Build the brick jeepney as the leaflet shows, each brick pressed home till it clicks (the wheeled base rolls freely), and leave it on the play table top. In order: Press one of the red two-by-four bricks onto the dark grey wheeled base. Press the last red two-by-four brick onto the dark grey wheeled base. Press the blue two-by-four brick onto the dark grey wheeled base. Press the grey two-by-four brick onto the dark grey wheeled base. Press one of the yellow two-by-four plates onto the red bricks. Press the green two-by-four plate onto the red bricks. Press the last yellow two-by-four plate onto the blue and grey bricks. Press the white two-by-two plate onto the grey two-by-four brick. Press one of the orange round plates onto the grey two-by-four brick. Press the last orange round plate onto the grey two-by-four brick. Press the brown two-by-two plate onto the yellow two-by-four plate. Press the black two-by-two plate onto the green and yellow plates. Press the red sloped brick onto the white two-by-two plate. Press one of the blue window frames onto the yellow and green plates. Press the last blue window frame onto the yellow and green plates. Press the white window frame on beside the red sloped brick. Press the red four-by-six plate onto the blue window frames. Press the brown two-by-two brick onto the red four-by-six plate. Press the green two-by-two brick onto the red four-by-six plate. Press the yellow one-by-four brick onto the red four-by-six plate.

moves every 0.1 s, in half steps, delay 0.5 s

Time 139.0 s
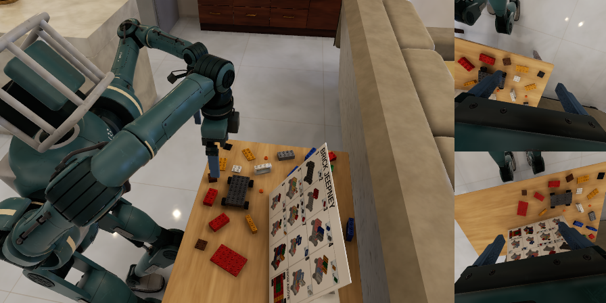C545 R489633382501600501515499599110e443592324 L469674474500600500516500599110e411622522

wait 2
L501504499497500500500
L506510497494498500500e506520506
L510516493492498500500e510532510
L511524489487500501500e513540510
L514530483484500501500e518550510
L520536475482500501500e528564508
L523540466480502503500e533568507
L524542453482506504500e544570499
L525544441482508504500e554574494
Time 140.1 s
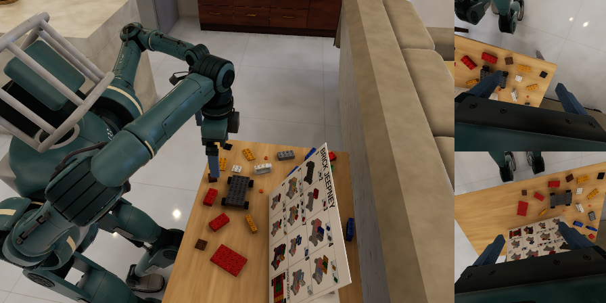C545 R489633382501600501515499599110e443592324 L471677473499600493515507599110e413628523

L527546428482512504500e565576486
L527544417484516504500e574564474
L525538407489520503500e585552463
L520536398493524501500e588544455
L515532394496526499500e590536443
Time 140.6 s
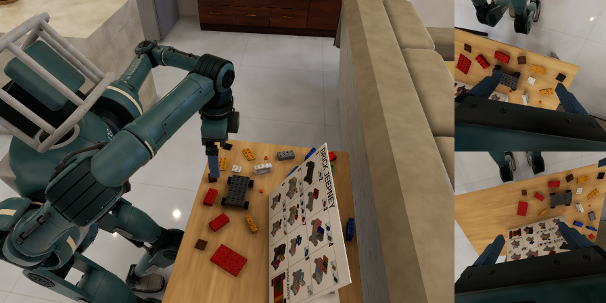C545 R489633382501600501515499599110e443591324 L477688462496597476518525595110e424647524

L510526394500528497500e589522436
L506522398504530496500e588508429
L501520405510530493500e582494426
L497518412513528490500e576484421
L497516424514526489500e565478424
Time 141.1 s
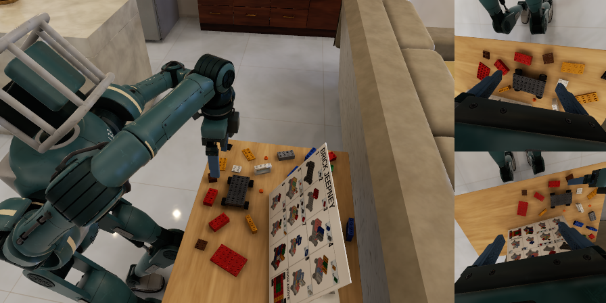C545 R489633382501600501515499599110e443592324 L484698436488594468536534587110e447662513

L497514435516526487500e555472428
L497512449516524484500e544468433
L499510459516520484500e535468439
L500508466514516486500e528468446
L501506476511512489500e520472458
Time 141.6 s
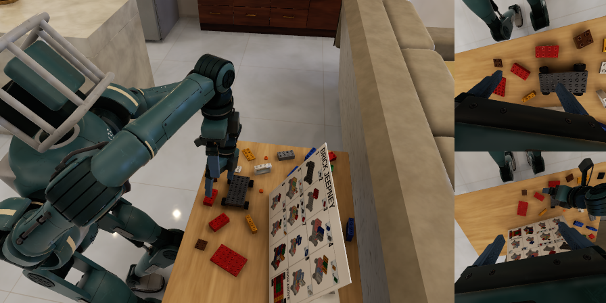C545 R489633382501600500515499599110e443592324 L484704411487597481561523576110e470660492

L501506484508510492500e514476463
L501504490506508494500e508482477
L500500494503504497500
hold
hold
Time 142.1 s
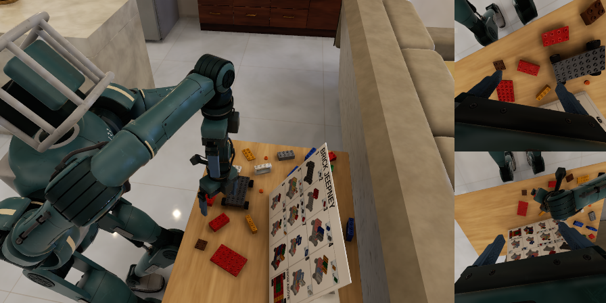C545 R489633382501600501515499599110e443591324 L484707400497600497575504566110e479651477

L500514500
L499530499500500500461
L499544499
L499552499501500501500
L497544500
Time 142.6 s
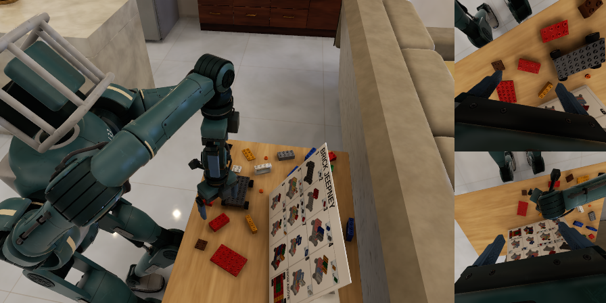C545 R489633382501600501515499599110e443592324 L484707399500600500578500563110e480649474

L497528500500502500500
L500514500
hold
L500500500
hold
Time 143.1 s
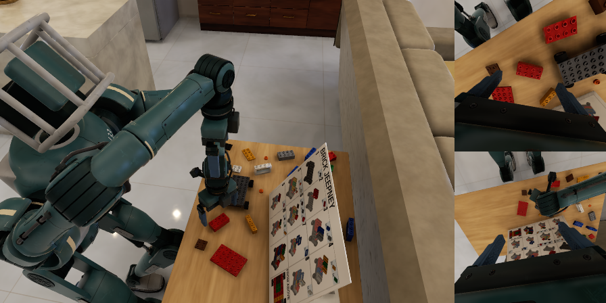C545 R489633382501600501515499599110e443592324 L483718398499600501578500563110e480655472

hold
hold
L497514500500500500491
L494526500
L496528501499500501500
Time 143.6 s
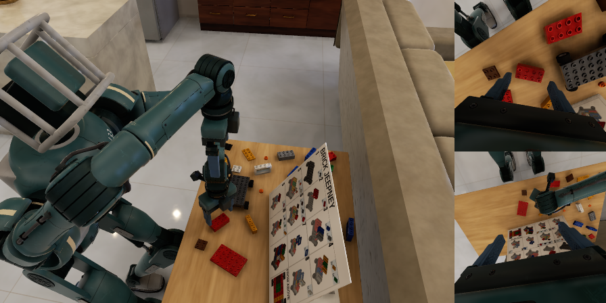C545 R489633382501600501515499599110e443592324 L483720398499600500578500562071e480656472

L500522500
L500514500
L500508500
hold
hold
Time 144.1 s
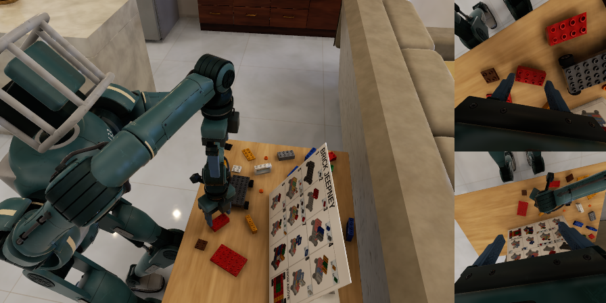C545 R489633382501600501515499599110e443592324 L482724398499600500578501562062e480658473

L500500500500500500460
L500500500500500500460
L500500500500500500460
L500500500500500500490
L500500500500500500490
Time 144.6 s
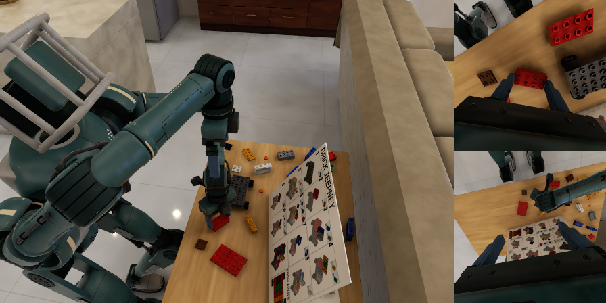C545 R489633382501600501515499599110e443592324 L483726398499600500578501562062e480659473

L500500500500500500490
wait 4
L500476503500496500500
L506452508500492500500
L516430524500480500500e496458524
L526420542500470500500
L538432564500464500500
L547454581501462501500
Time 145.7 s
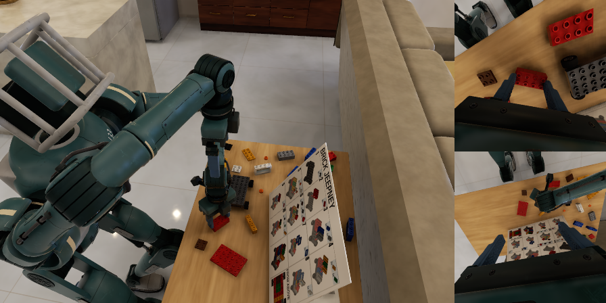C545 R489633382501600501515499599110e443592324 L483726399499600500578501563056e480658473

L554480588501464501500
L557502590501464501500
L552522586501462499500
L545534576501464499500
L531536554500470500500e480506525
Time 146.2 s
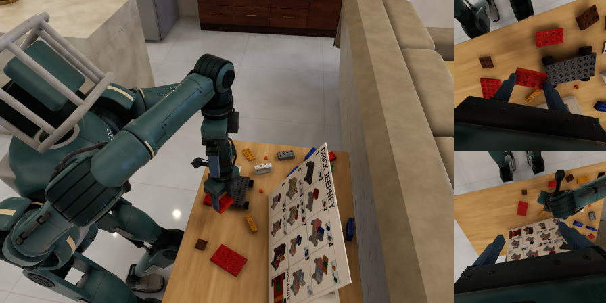C545 R489633382501600501515499599110e443592324 L489708410499600499560501580056e475649486

L517532531500478500500
L507518513501488499500
L503506503
hold
hold
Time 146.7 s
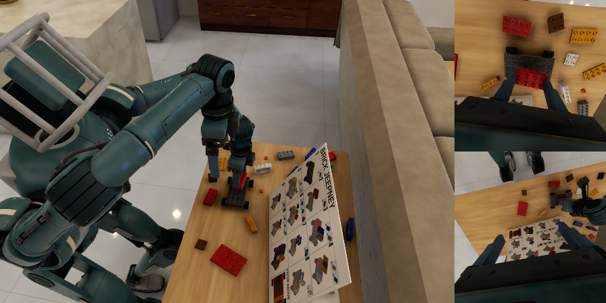C545 R489633382501600501515499599110e443592324 L503712432498600500530501596056e467651498

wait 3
L501506499
L503510500
L501510501
L499508501
L499508501
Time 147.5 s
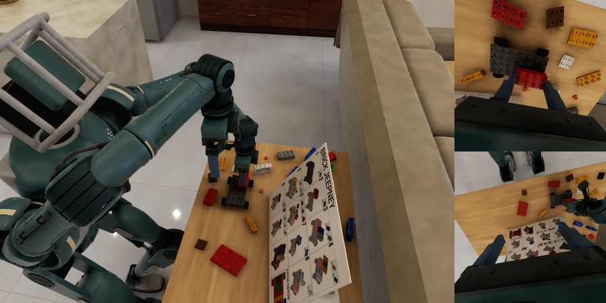C545 R489633382501600501515499599110e443592324 L505715435499600500522500598056e466651498

L499510501
L499516501
L497522503
L497534506500500500500
L496542507
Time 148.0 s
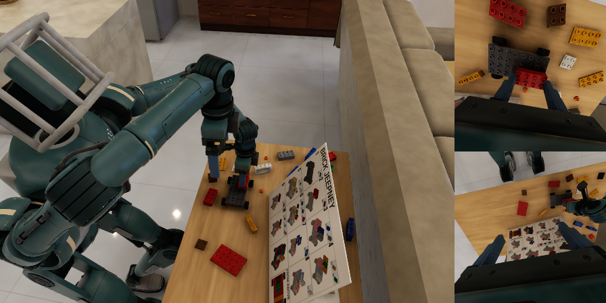C545 R489633382501600501515499599110e443592324 L505717435499600500522500597056e466652498

L496536507
L496534504
L497518503
L500504500
L500500500
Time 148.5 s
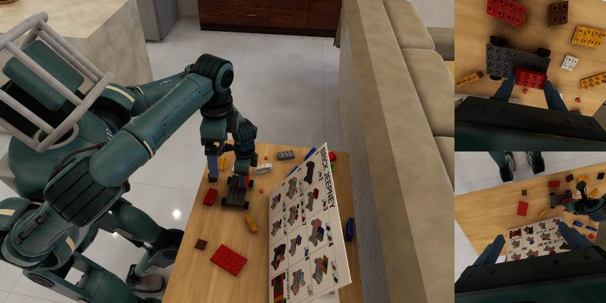C545 R489633382501600501515499599110e443591324 L505719435501600499522501597057e466653499

hold
L499500499
hold
hold
hold
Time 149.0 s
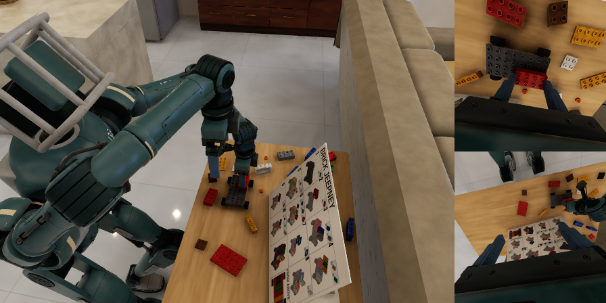C545 R489633382500600501515499599110e443592324 L505719435500600499522501597056e466653498

L500500500500502500510
L500500500500502500508
hold
hold
hold
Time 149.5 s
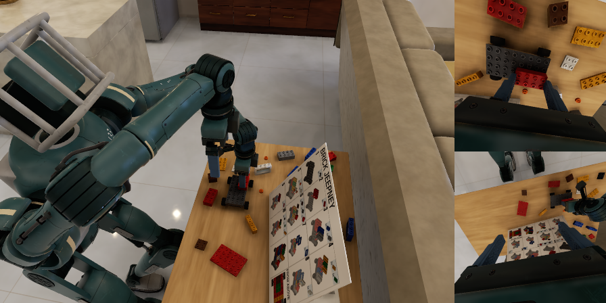C545 R489633382501600501515499599110e443592324 L505719435500600499522501598056e466653498

hold
L496484499
L487470496500500500507
L458468486500502500500
L431476476500506500500e493486510
L414494470500508500500
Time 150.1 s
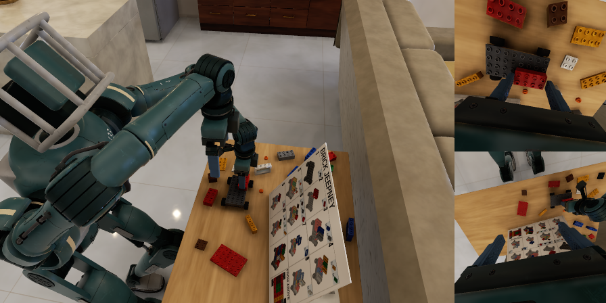C545 R489633382501600501515499599110e443592324 L505719435500600499523501597064e466653498

L408514468500510500500
L415532472501510501500
L431542476500510500500
L455542483499508501500
L475534492
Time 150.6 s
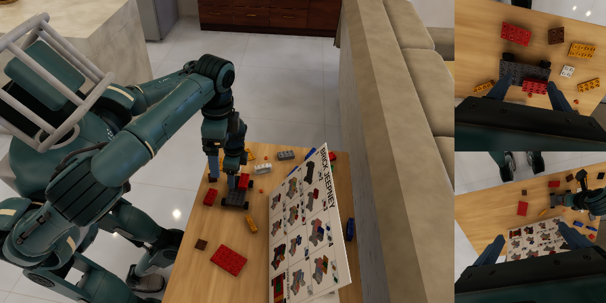C545 R489633382500600501515499599110e443592324 L491713430500600499527501596071e465651500

L492518497
L499506499
hold
L500500500
hold
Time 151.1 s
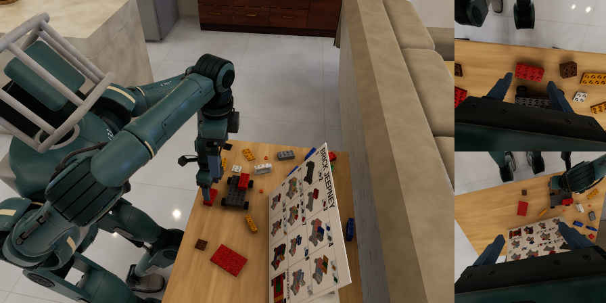C545 R489633382501600501515499599110e443592324 L475722425499600499534501594071e466656498

hold
L500510500500500500490
L500518500499500499500
L500518500
L500512500
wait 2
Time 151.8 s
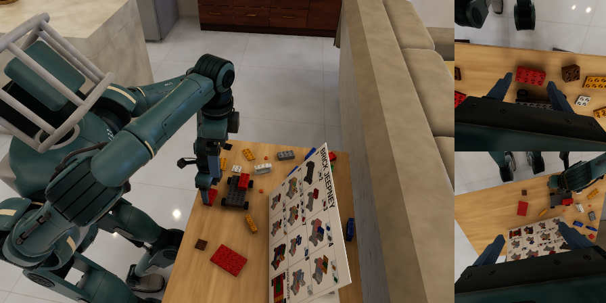C545 R489633382501600501515499599110e443592324 L474724424499600499534501594067e466657498

L500500500500500500460
L500500500500500500460
L500500500500500500460
L500500500500500500490
L500500500500500500490
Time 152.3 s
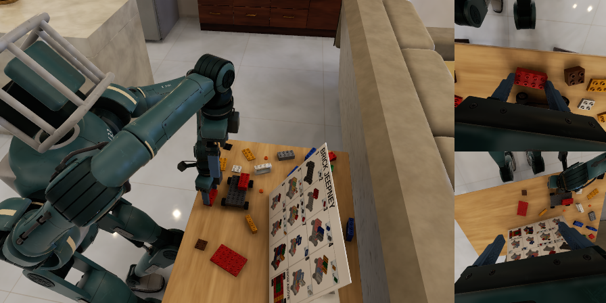C545 R489633382501600501515499599110e443592324 L474726424500600499534502594061e465658498

L500500500500500500490
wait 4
L501484501
L507464504
L524448513500496500500e496466510
L540438523500494500500
L554442531500492500500
L562454537501490501500
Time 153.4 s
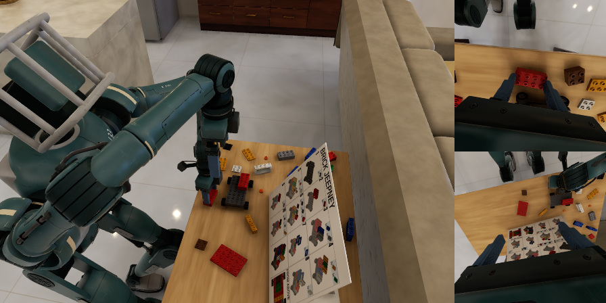C545 R489633382501600501515499599110e443592324 L474726424499600499534502594056e465658499

L567472538501490501500
L562490534501492499500
L544506524501494499500
L525514514500496500500
L511512506
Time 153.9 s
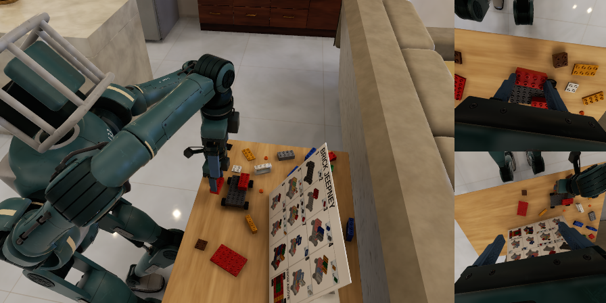C545 R489633382501600501515499599110e443592324 L484712430500600498529502596056e463650502

hold
L499500501501498499500
hold
L500500500500500500500
hold
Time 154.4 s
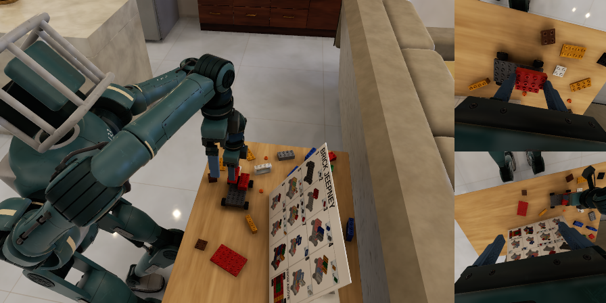C545 R489633382501600501515499599110e443592324 L496711437499600499523501597056e462650503

hold
hold
hold
hold
hold
hold
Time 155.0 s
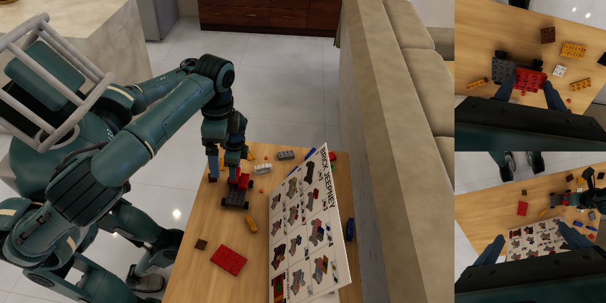C545 R489633382501600501515499599110e443592324 L497711437500600499523501597056e462650503

hold
L499514499
L497526497
L499524499
L501516499
L501512499
L501508501
L501506501
L503508500
L500516500
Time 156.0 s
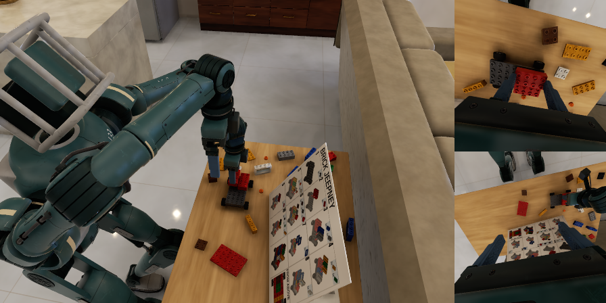C545 R489633382501600501515499599110e443592324 L496716436500600499523501597056e462652503

L497524503
L497532506
L496538507
L496538507
L497534506
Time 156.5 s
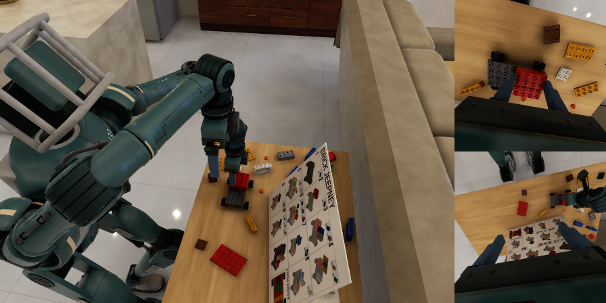C545 R489633382501600501515499599110e443592324 L497718436500600499523501597056e462653502

L497518503
L500504500
L499500499e504494496
Le504492496
hold
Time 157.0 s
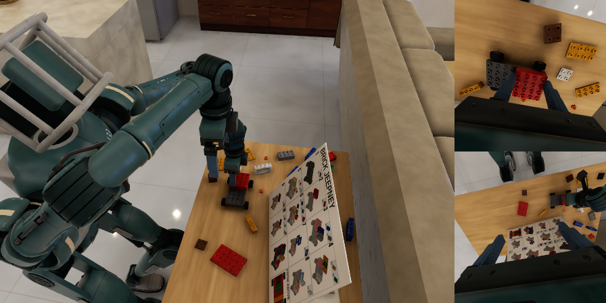C545 R489633382501600501515499599110e443592324 L497719436501600499523501597057e462654503

hold
hold
hold
hold
hold
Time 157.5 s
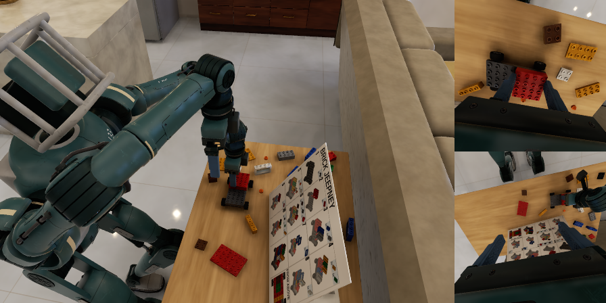C545 R489633382501600501515499599110e443592324 L497719436500600499523501597056e462653502

L500500500500500500510
L500500500500500500508
hold
hold
hold
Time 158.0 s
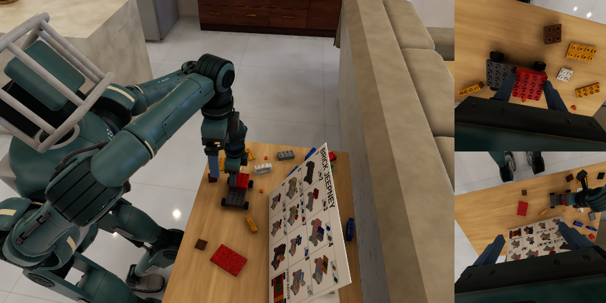C545 R489633382501600501515499599110e443592324 L497719436500600499522501597056e462653502

hold
L500482500
L500466500
L500464500
L500472500
L500484500
hold
